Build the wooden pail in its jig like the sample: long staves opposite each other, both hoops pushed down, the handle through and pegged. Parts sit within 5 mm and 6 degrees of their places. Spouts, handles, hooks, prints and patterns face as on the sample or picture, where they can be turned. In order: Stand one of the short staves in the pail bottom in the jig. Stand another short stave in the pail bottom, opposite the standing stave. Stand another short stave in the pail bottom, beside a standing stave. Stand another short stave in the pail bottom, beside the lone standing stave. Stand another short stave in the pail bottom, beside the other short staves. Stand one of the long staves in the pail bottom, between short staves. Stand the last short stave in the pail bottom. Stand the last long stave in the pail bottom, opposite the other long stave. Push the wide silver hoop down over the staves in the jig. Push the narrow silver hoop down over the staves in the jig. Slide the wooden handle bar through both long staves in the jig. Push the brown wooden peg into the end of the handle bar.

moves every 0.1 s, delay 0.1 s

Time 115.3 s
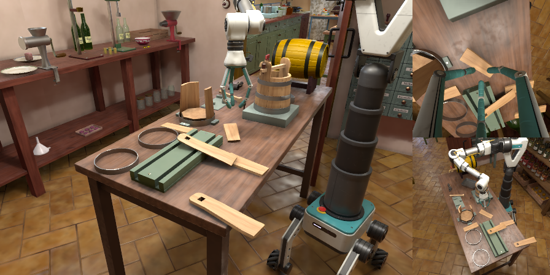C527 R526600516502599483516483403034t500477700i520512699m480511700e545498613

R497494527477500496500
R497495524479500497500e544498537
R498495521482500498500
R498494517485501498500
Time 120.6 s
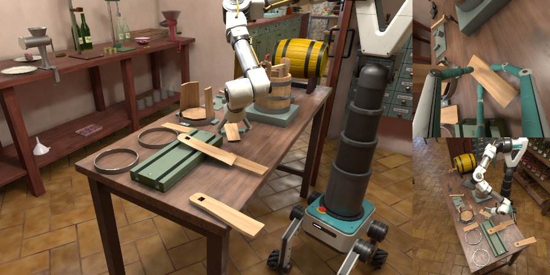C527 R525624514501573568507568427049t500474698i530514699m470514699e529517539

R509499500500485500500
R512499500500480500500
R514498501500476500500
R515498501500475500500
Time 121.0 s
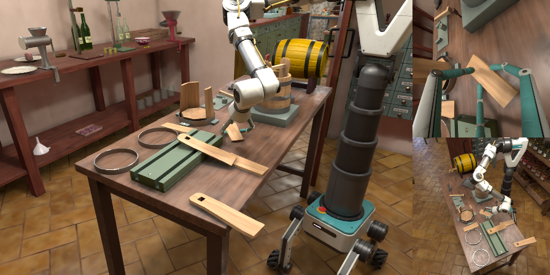C527 R527625514488573567520568430048t500475698i530513699m470513699e528517539

R514498501500478500500
R512499501500482500500
R508498501500488500500t500495501i494501500m506501499
R504497502t500486502i503506501m497506500
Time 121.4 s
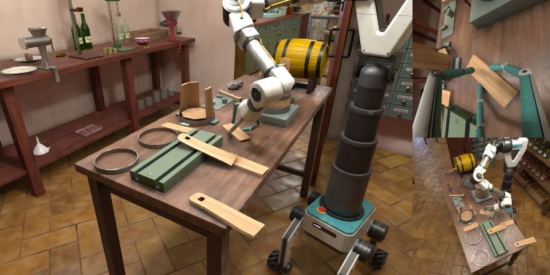C527 R529624514475573564533568435048t500475698i530513699m471513699e528516539

R501496503t500482502i509509501m491509501
R500496502t500486500i509508500m490509500
R502495499501500501500t500494500
R504494493502500502500t500498500i502501500m496503500
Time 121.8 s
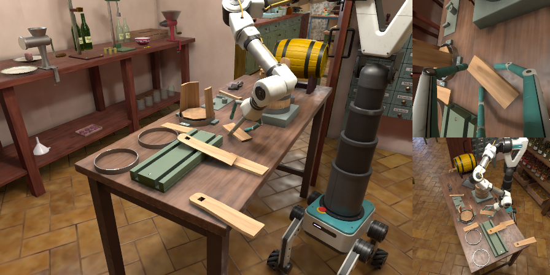C527 R529624515473573563536568436078t500455699i539523699m461522699e528516540

R509491485504500504500
R513490477505500505500m500500501e507502467
R516491472507500507500m501500500
R518493468507500507500
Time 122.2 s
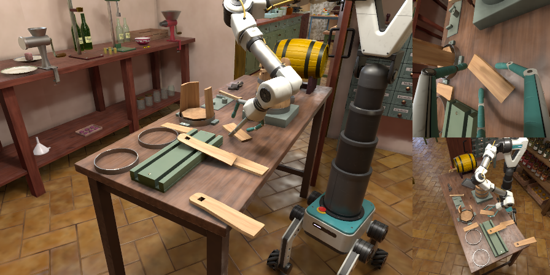C527 R531621511470570565533572439079t500454699i540523699m460523700e529516535

R516495472507500507500
R514497477505500506500
R509498486
hold
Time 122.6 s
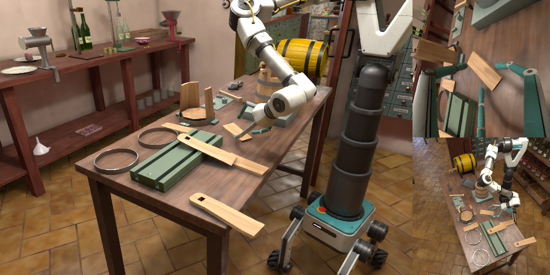C527 R536620502465562570528578444079t500454699i540523699m461523699e534520520

R502498498501500501500
hold
hold
hold
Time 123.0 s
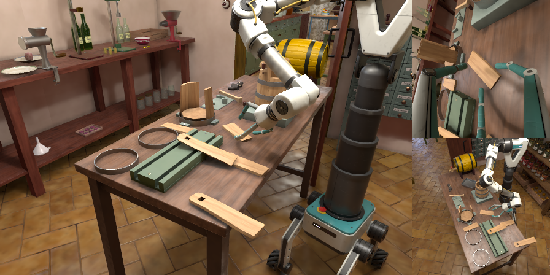C527 R536619502465561571527579445079t500454699i540523699m461523699e535520520

R500501499501501497500t500502500i498499500m502498500
R499502498502501494500t500508499i491495499m509494499
R499506498503501494500t500502500i497499500m502498500
R500509498i501501500m498501500
R501510499
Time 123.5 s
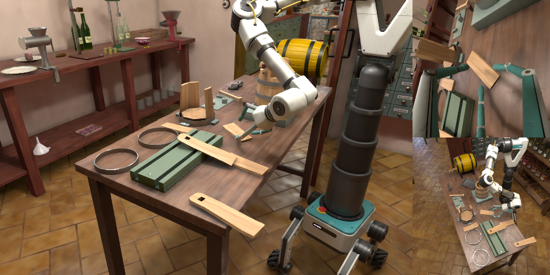C527 R535621501468562572530579446069t500458699i535520699m465520699e535521519

R501508500t500503500i497498500m503499500
R501505499t500509500i491495500m509495500
R502503499t500512500i490494500m510494500
R503503498t500512500i490494500m510494500
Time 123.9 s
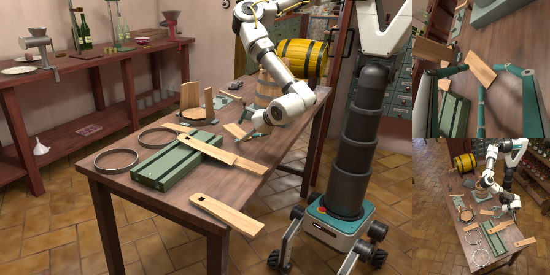C527 R535623501469561573531579447064t500462699i533519699m467519699e536523518

R503503498t500501500i499499500m501500500
R503502498t500501499i494497498m507498498
R502502498t500506497i486494496m514494496
Rt500514496i479491494m521491494
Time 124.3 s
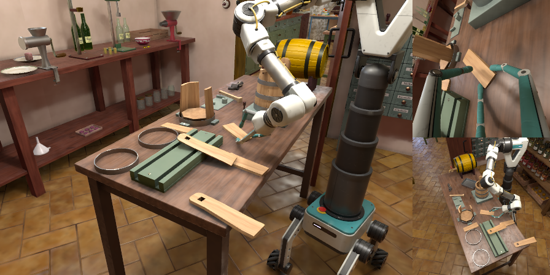C527 R536624500469561573531579447049t500471699i528513699m472513699e537524517

R502500499
R501495501497501499500t500505499m520494495
R500490503493501497500
R498482505486501494500
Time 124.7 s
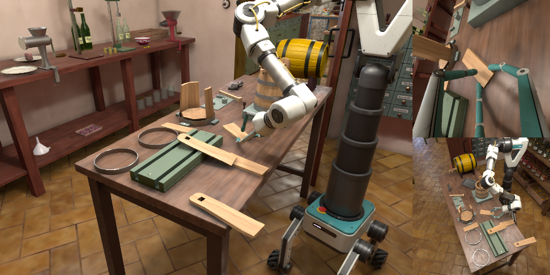C527 R536625500470562572531578446038t500483695i528509698m472509698e536523519

R498475508481501492500e475468551
R497470510478501491500
R497468512477502490500
R496468513476502490500
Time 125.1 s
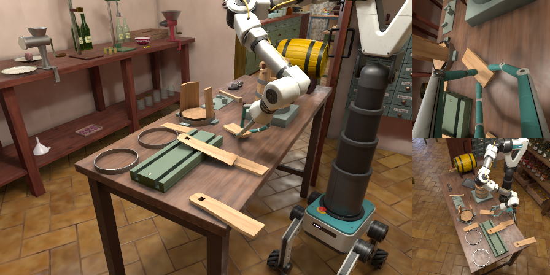C527 R535619502476577559537564432038t500483695i528509698m472509698e528513536

R495470515476501490500
R493471517476501490500
R493472518476501490500
R492474519476501490500
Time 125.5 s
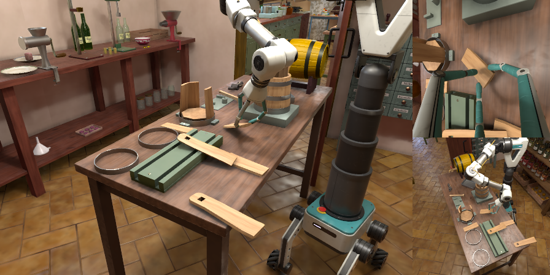C527 R534611505486592538541540418038t500483695i528509698m472509698e526505562

R492475520476501490500
R491478522476501490500
R491480523476501490500
R491482524476501490500
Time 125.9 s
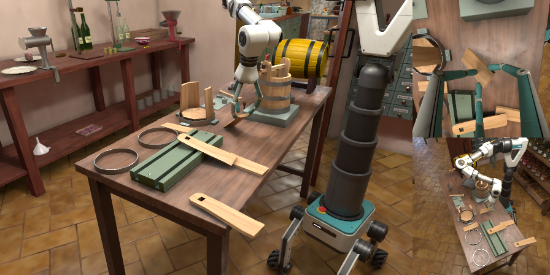C527 R532605509497599513543513411038t500483695i528509698m472509698e532501589

R490484525476501490500
R489486526475500490500
R489489527475500490500
R489491527476500490500
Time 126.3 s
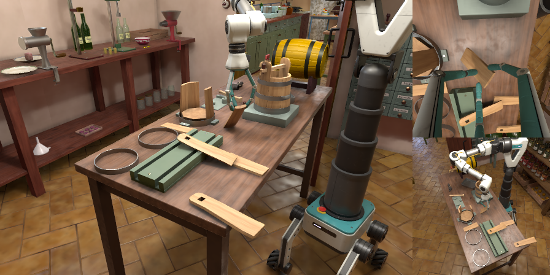C527 R529600515508599487543485411037t500483695i527509698m473508698e544498611

R489493526477501491500t500508499i484493496m516494496
R489494524478501491500t500509499i492495499m508496499
R490495522480501492500t500491504i514508506m486508506
R491495519482500493500
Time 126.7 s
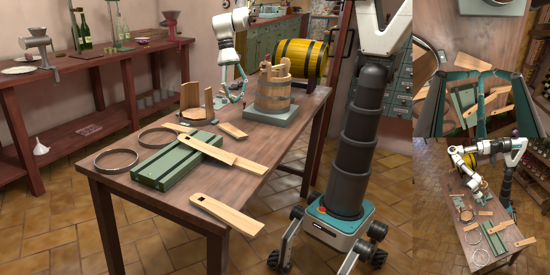C527 R526598522518592464539460417002t500490695i505502694m494502694e555497624

R493494517485500494500
R495492513488500495500
R497491510491500496500
R498492507494500497500
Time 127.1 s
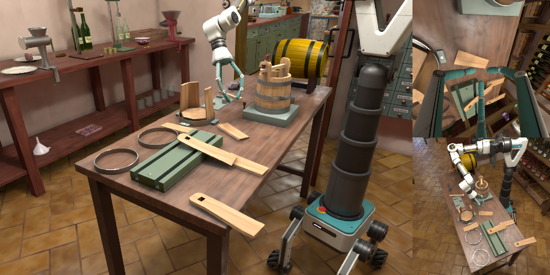C527 R524596526524583450536445425034t500477699i520511699m480512699e559496628

R499494504496500498500
R500496502
R501497501
hold
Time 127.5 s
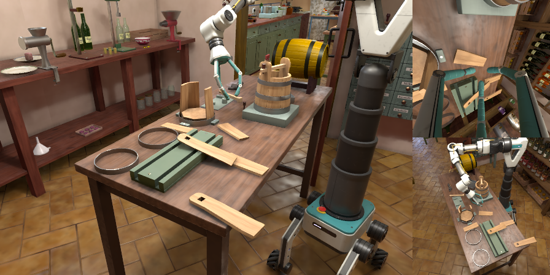C527 R523594527526580446535440428034t500477699i520511699m480512699e560496628

hold
hold
R503500497504499502500t500493500i506503500m494503500
R504502494507499504500t500488500i511506500m490506500
R507505489513499507500t500484500i514508500m486508500
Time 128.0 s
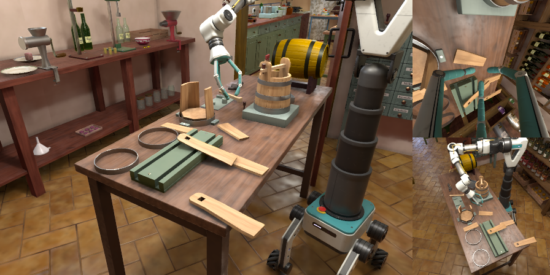C527 R523594527525581446535441427038t500474699i522512699m478512699e560496628

R508507485517500510500t500487500i511507500m488507500
R510509482521500513500m493504500
R510509481522500514500
R510509480523500514500
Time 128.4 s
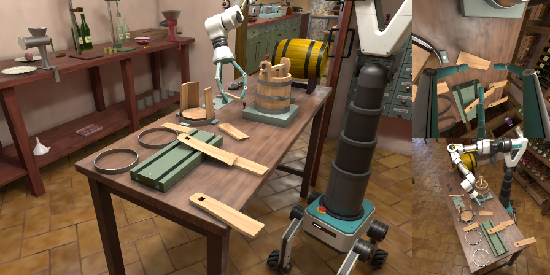C527 R525598524517591463541459418073t500457699i537521699m463521699e555497623

R510510480523500514500
R510510480523500514500
R510511480522500514500e462508450
R510511480522500515500e462508444
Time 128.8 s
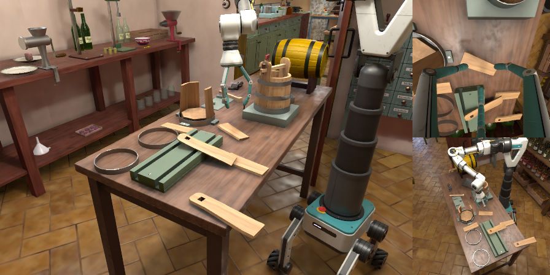C527 R526601520505598484545483412074t500456699i537521699m463521699e547499615

R509511480522499515500
R509512480523499515500
R510512480523499514500
R510513480523500514500
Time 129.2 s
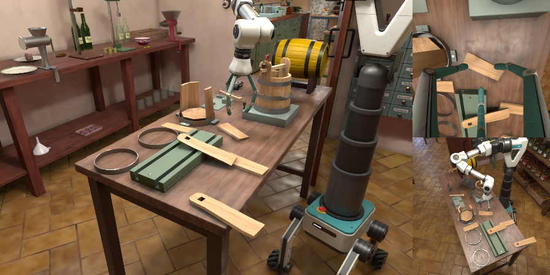C527 R528605516490599507546511412074t500456699i537521699m463521699e535501596

R510513481523500514500
R511514481523500514500
R510514481523499514500
R510515481523499514500
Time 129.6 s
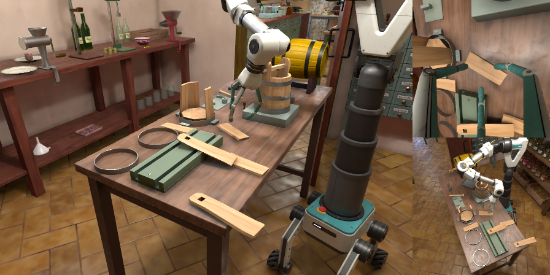C527 R529609512476592531542538418074t500456699i537521699m463521699e527507571

R510515481523499514500
R510515482523500514500
R511516483522500513500e515521420
R509513485519500511500e516514430
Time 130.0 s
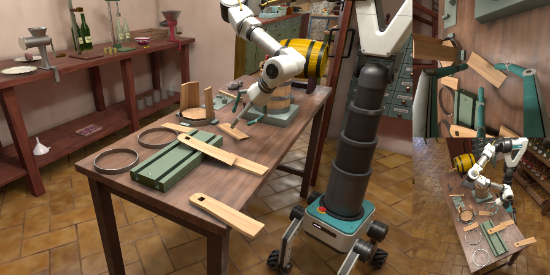C527 R531614508464578552536563431074t500456699i537521699m463521699e527514545

R507510487515499509500e516509442
R505505492509499506500e511504464
hold
hold
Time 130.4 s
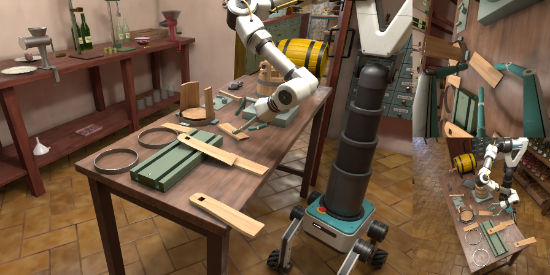C527 R533617504456562565528578444074t500456699i537521699m463521699e533518524

hold
hold
R501499500
R501500500
R501508500
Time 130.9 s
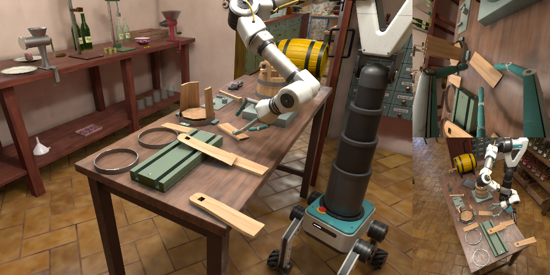C527 R533617504455562565528579445074t500456699i537521699m463521699e533518524

R501516500
R502519500
R501517499t500502500i498499500m502499500
R502511499t500508500i493496500m507496500
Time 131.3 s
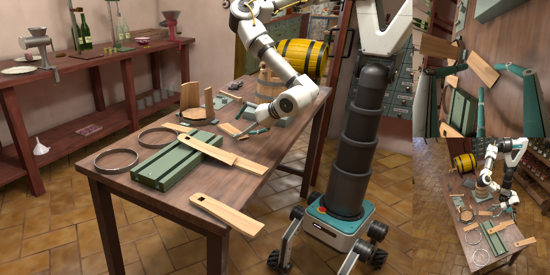C527 R533622504455562565528579445073t500457699i537521699m463521699e534521523

R502506499t500512500i490494500m510494500
R502503499500500500500t500512500i490494500m510494500
R502502498t500511500i490494500m510494500
Rt500500499i497499499m503499499
